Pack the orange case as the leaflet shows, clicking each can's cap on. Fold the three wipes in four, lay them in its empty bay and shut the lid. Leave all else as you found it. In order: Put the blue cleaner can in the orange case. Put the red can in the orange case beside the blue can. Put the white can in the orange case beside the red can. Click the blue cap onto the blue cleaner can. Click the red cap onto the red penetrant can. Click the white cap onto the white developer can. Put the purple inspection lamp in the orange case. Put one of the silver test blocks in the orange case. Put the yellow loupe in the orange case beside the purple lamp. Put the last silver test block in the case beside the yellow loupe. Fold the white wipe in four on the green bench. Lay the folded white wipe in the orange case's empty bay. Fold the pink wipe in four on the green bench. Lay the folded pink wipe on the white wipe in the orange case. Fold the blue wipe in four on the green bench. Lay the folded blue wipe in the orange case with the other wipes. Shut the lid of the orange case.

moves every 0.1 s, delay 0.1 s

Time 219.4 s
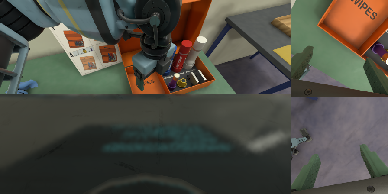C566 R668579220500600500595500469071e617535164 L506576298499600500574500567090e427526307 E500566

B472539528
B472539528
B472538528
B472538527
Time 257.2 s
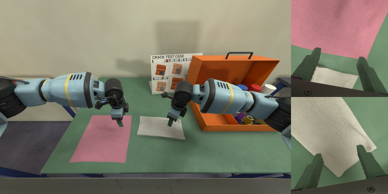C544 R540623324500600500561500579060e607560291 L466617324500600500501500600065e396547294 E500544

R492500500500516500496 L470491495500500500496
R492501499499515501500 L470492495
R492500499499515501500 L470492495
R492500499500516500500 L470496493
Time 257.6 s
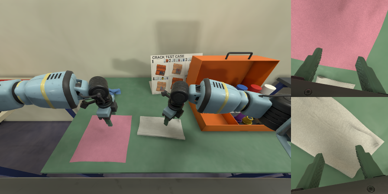C544 R536623324499600500578500562056e605561292 L453614322500600501501499600061e385545287 E500544

R492500499500516500500 L470498493500500500496
R491500499500516500500 L469500493
R491500499500516500497 L469502492
R492500499499516501500e494500504 L469503492e481499479
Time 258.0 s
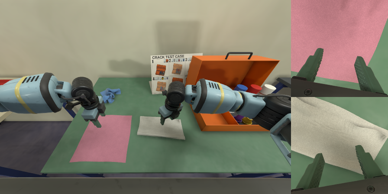C544 R533623324500600501590500544056e602562293 L441613319500600501501499600057e377545280 E500544

R492500499499516501496 L470503492499500500496
R492500499500516500500 L470501492
R492499499500516500500 L469502492
R492500499500516501500 L469503492
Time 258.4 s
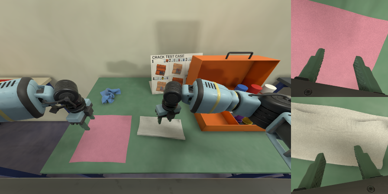C544 R529622323500600500598500518051e599562295 L426614315501600500501500600053e367545267 E500544

R492500499500515501500 L471502492
R493501499500512500500 L476501494
R495500499499509500500 L483501496500500501497
R498500500499505500500 L491501498
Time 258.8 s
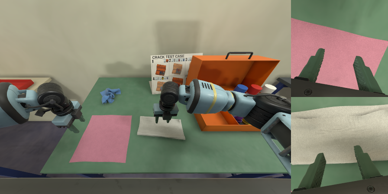C544 R526622323500600500600500500051e597563296 L416615313500600501501499600050e362546258 E500544

L498501499500500500500
hold
L500500500
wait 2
R500505500
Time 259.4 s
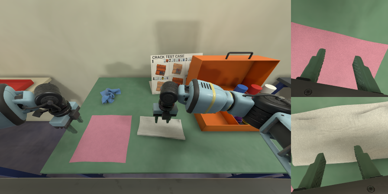C544 R526622323500600500600500498051e597563296 L415615312500600500501500600050e362546258 E500544

R500511500500502500500
R500518501500503500500
R500522501500503500500
R500524501500503500500e498509498
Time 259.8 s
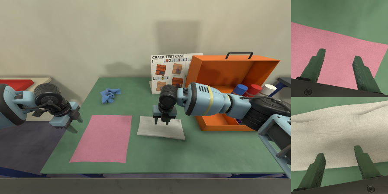C544 R526629323500600500600500495051e596567295 L415615312500600501501499600050e362546258 E500544

R500523501501504500500e498508498
R500519501501503500500
R500514500500502500500
R500506501
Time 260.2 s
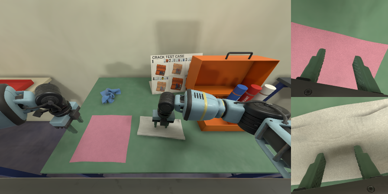C544 R526638324500600500600500491051e595570294 L415615312500600500501500600050e362547258 E500544

hold
R500500500
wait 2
R500502500
R500503500
R500504500
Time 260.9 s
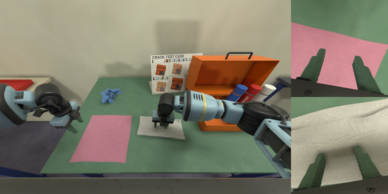C544 R526639324500600501600500490051e595571294 L415615313500600501501499600050e362546258 E500544

R500503500
R500502500
R500501500500500500497
R500501500500500500509
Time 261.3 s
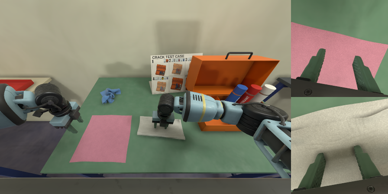C544 R527640324500600501600500490051e595572294 L415615313500600501501499600050e362546258 E500544

hold
hold
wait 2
R500501500500500501495
hold
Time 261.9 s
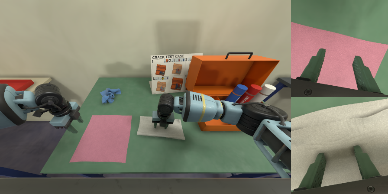C544 R527640324501600500600500490050e595572294 L415615313500600500501500600050e362547258 E500544

hold
R499501500500500500500
hold
R500501500500500500497
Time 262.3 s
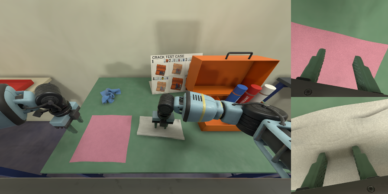C544 R526640324500600500600500490046e595572294 L415615313500600501501499600050e362546258 E500544

R500501500500500500509
hold
R500501500500500501496
hold
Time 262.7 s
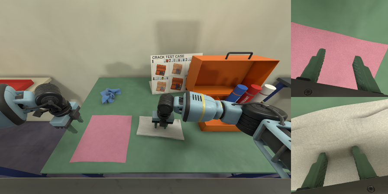C544 R526640324500600500600500490044e594572294 L415615313500600501501499600050e362546258 E500544

hold
R500501500500500500500
R500501500500500500495
hold
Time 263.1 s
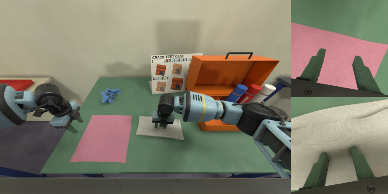C544 R526640324500600500600500490035e595572294 L415615313500600501501499600050e362546258 E500544

hold
hold
R500501500500500500495
hold
hold
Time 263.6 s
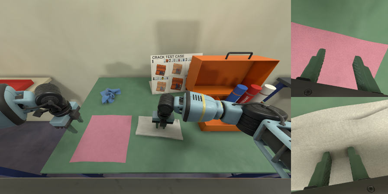C544 R527640324500600500600500490030e595572294 L415615313500600501501499600050e362546258 E500544

hold
R500501500500500500495
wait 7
R500501500500500501495
hold
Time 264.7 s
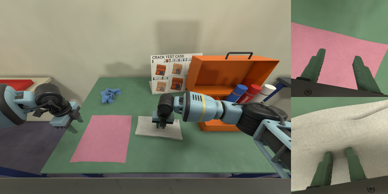C544 R527640324501600500600499490025e595572294 L415615313500600501501499600050e362546258 E500544

hold
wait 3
R497501500500500500510
R495501500500500500520
R494501500
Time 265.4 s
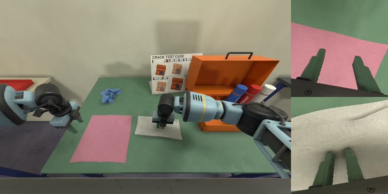C544 R526640324500600500600500490034e594572295 L415615313500600501501499600050e362546258 E500544

R494501501500500500510
R494501501
R495501500
R496501500500500500500
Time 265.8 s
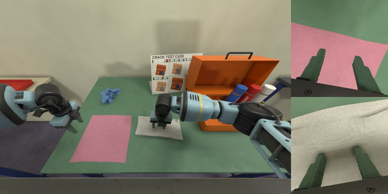C544 R523640324500600500600500490050e592572295 L415615313500600501501499600050e362546258 E500544

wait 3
R500502500
hold
R500503500
hold
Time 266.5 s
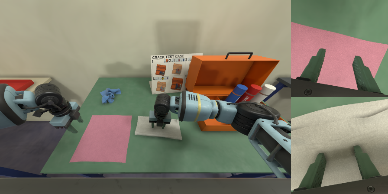C544 R523640324501600500600499490050e591572296 L415615313500600501501499600050e362547258 E500544

hold
R500503500500500501496
hold
hold
R500503500500500500497
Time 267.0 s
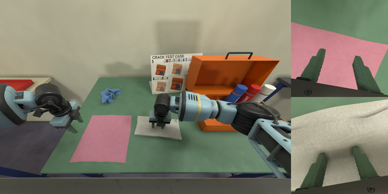C544 R523640324501600500600499490047e591572296 L415615313500600501501499600050e362547258 E500544

hold
hold
R500502500500500501497
hold
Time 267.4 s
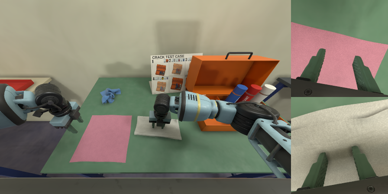C544 R523640324501600500600499490041e591572296 L415615313500600501501499600050e362547258 E500544

hold
R500502500500500501497
hold
hold
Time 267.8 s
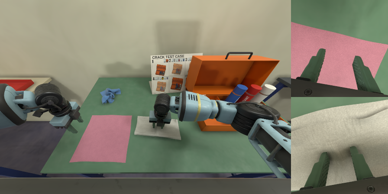C544 R523640324501600500600499490038e591572296 L415615313500600501501499600050e362546258 E500544

R500503500500500500496
hold
hold
R500502500500500501496
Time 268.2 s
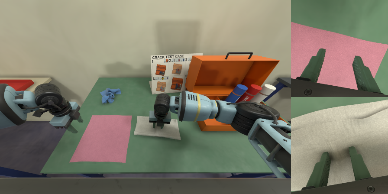C544 R523640324501600500600499490034e591572296 L415615313500600501501499600050e362547258 E500544

hold
hold
hold
R500503500500500501496
hold
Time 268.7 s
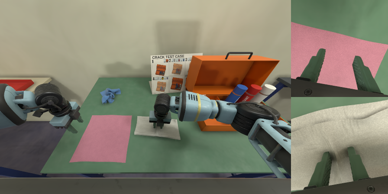C544 R523640324501600500600499490026e591572295 L415615313500600501501499600050e362546258 E500544

R500502500500500500497
hold
R499503500500500500497
hold
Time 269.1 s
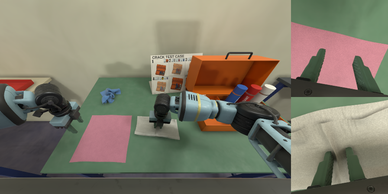C544 R523640324501600500600499490021e591572296 L415615313500600501501499600050e362546258 E500544

hold
hold
R500502500500500501497
hold
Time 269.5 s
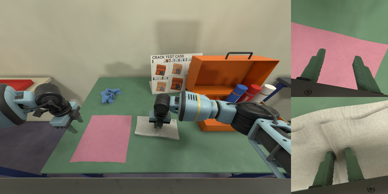C544 R523640324501600500600499490018e591572296 L415615313500600501501499600050e362547258 E500544

R500502500500500500497
hold
R500502500500500500497
hold
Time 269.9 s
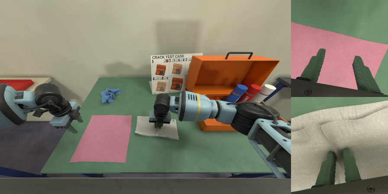C544 R523640324501600500600499490013e591572296 L415615313500600501501499600050e362546258 E500544

hold
hold
R500502500500500501497
hold
hold
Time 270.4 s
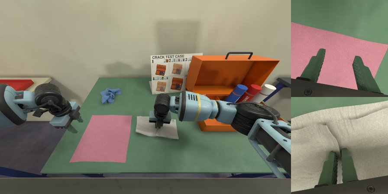C544 R523640324501600500600499490009e591572295 L415615313500600501501499600050e362547258 E500544

hold
R500502500500500500497
hold
R501502500500500500503
hold
R500502500500501500495
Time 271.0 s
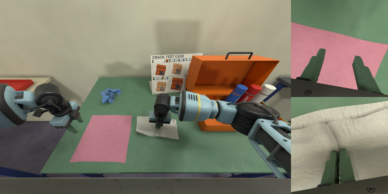C544 R523640324501600500600499491004e591572295 L415615313500600501501499600050e362546258 E500544

hold
hold
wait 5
R499502500500499500510
R498502500
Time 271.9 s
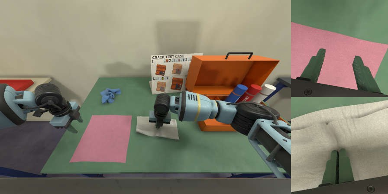C544 R522640325501600500600499490007e591572296 L415615313500600501501499600050e362547258 E500544

R497502500500500500500
R497502500500501500506
R497502500
R497502500500500500506
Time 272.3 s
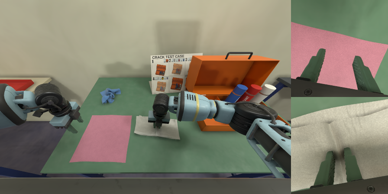C544 R521640325501600500599499490018e589572296 L415615313500600501501499600050e362546258 E500544

R496502500
R496502500500500501506
R496502500
R497503500500500501506
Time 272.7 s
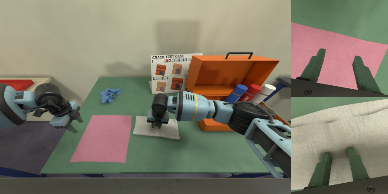C544 R520640325501600500599499490030e589573296 L415615313500600501501499600050e362547258 E500544

R497503500
R497503500
hold
hold
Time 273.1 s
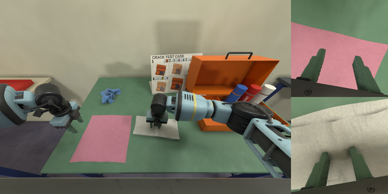C544 R519640325501600500599499490036e587573297 L415615313500600501501499600050e362547258 E500544

hold
R498494500500500501503e501494502
R496486501500500501504
R487481502
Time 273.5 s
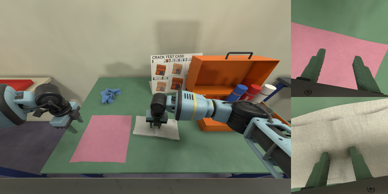C544 R518637325500600500599500490040e587571297 L415615312500600500501500600050e362546258 E500544

R476482502500499501500
R467487504
R461493505500499500500
R460498504500499500500
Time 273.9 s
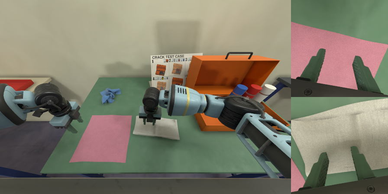C544 R505632327500600500600500491040e575569300 L415615312500600501501499600050e362546258 E500544

R462501504
R470506503e469500501
R480508502
R490506502
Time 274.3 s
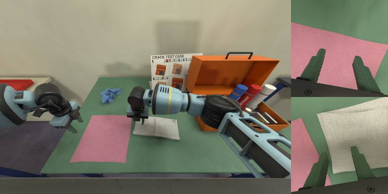C544 R492633329500600500600500491040e562570301 L415615313500600501501499600050e362546258 E500544

hold
hold
hold
R501503500
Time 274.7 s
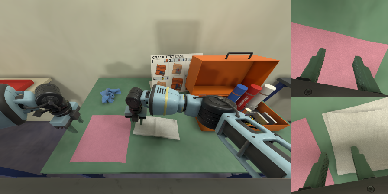C544 R491634329500600500600500491040e561570301 L415615313500600501501499600050e362547258 E500544

R502506500500499499500
R502507500
R501507500500500498500
R501507500
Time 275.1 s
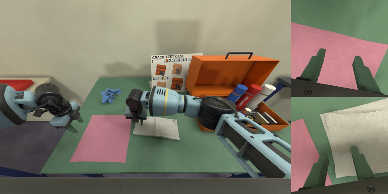C544 R492636329501600500600499492040e561571301 L415615313500600501501499600050e362547258 E500544

R502506499500500499500
R502504500
hold
hold
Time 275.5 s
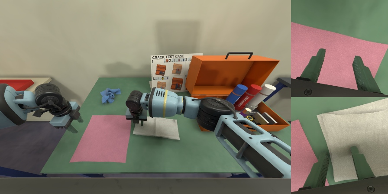C544 R492639329502600500600498492040e560572301 L415615313500600501501499600050e362547258 E500544

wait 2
R500502500
R500504500
R500505500
R500504500
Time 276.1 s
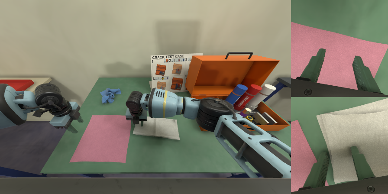C544 R492640329502600500600498492040e560573300 L415615313500600501501499600050e362547258 E500544

hold
R500502500
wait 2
R501501500500500500494
R502501500500500500490
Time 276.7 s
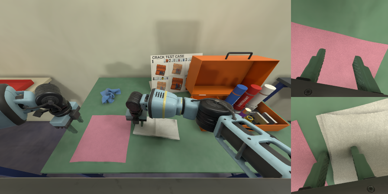C544 R492640329503600500600497492040e560573300 L415615313500600500501500600050e362547258 E500544

R503501500
R503501500500500500495
R503501500
R503501500500500500495
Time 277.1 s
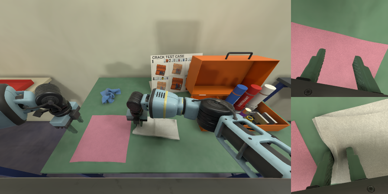C544 R493640329503600500600497492025e561573300 L415615313500600501501499600050e362547258 E500544

R503501500
R503501500500500500495
R504501500
R504501500500500500495
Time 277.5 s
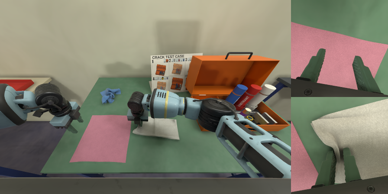C544 R495640329503600500600497492015e562573300 L415615313500600501501499600050e362547258 E500544

R503501500
R503501500500501500497
R503501500
R503501500
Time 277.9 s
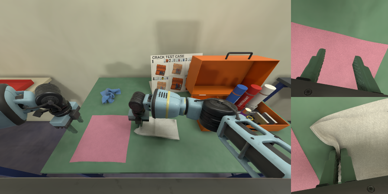C544 R496640328503600500600497492007e564573300 L415615313500600501501499600050e362547258 E500544

R503501500
R503501500
hold
hold
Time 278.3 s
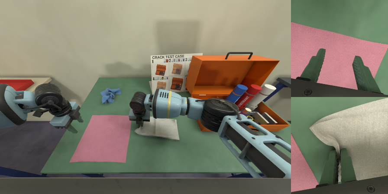C544 R497640328503600500600497492007e565573300 L415615313500600501501499600050e362547258 E500544

R501501500
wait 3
R503498500500500501500
R506494499
R510489499500500502495
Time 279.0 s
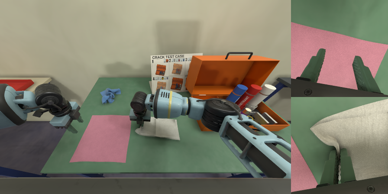C544 R498639328502600500600498492006e567573300 L415615313500600500501500600050e362547258 E500544

R512486499
R514486499499500501500
R515487498e517491501
R515487498500501500500e517490501
